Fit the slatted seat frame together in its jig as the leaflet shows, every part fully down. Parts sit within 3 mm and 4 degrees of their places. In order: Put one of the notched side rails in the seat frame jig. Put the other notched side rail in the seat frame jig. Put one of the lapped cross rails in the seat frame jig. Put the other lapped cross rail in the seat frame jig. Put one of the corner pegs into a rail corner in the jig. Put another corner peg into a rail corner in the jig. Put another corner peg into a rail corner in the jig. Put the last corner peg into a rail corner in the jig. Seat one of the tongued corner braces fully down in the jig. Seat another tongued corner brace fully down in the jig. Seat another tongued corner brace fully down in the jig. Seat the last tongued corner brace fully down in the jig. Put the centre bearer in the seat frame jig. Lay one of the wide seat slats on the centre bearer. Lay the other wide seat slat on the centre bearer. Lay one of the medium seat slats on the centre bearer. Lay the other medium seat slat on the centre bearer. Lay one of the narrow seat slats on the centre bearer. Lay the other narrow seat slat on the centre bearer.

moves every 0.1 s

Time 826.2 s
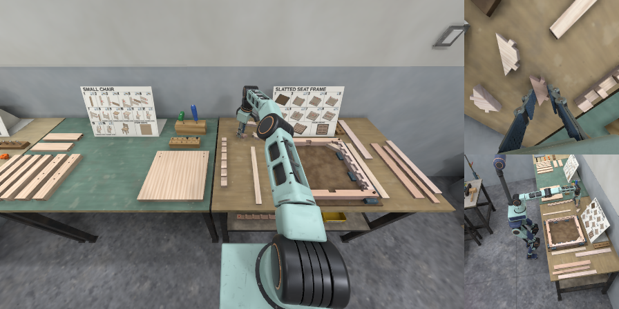C549 R511664439487599507453500412030e534584348 E500549

hold
hold
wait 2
R500491499
R500480498
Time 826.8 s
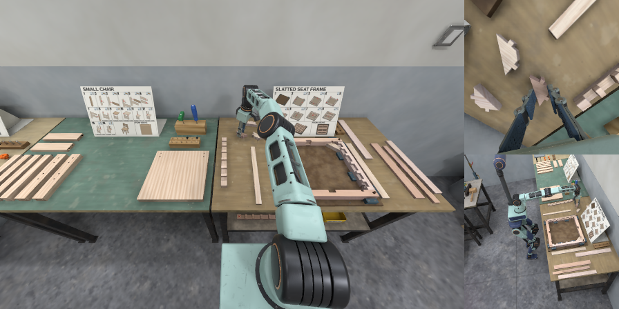C549 R511662439488599507453500412030e535582348 E500549

R505466494
R509460487500501500500
R516465476500502500500e536447484
R521476466499503501500e541447477
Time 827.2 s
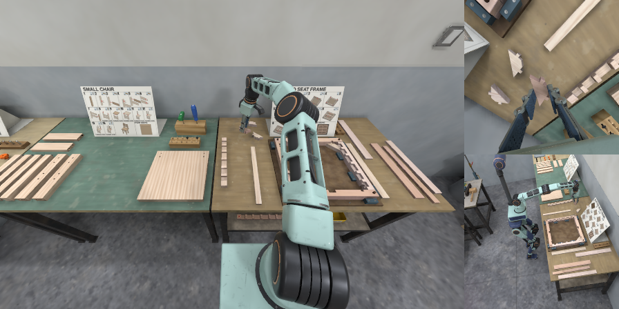C549 R515648433489599508451501413030e545564344 E500549

R525488460499503501500e539452473
R527495457499503501500e534458471
R527500455499503500500e530463470
R528500455499503500500
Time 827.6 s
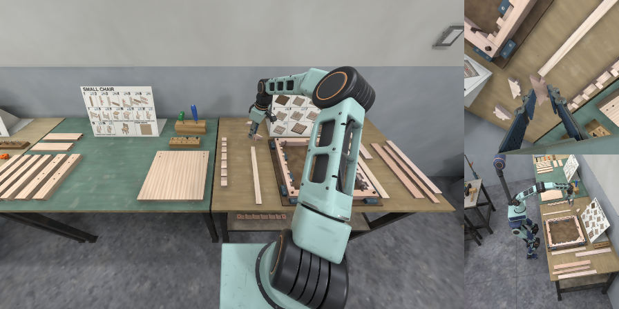C549 R528645413488599509446501416030e560544331 E500549

R528500455498503500500
R529500455498504500500
R528500456499504500500
R528500456499503500500
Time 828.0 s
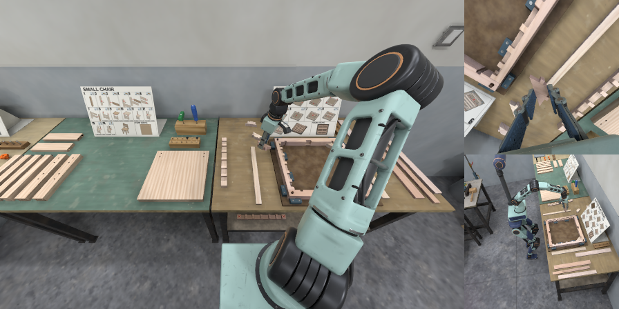C549 R541645394489599509442501419030e569531317 E500549

R528500455499503500500
R528500456499503500500
R528500456499503500500
R528500456499504500500e510485466
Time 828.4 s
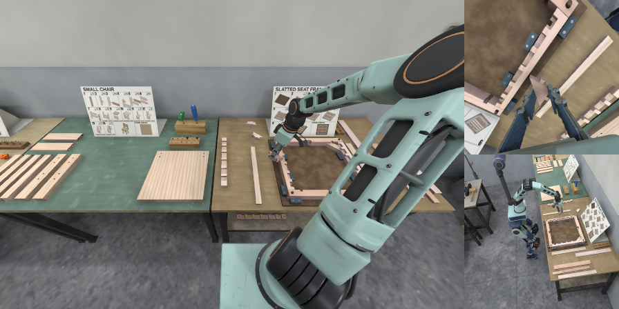C549 R553645375489599509438501422030e573522303 E500549

R529500455499504500500
R528500456499503500500
R528500456499503500500
R528500457499503500500
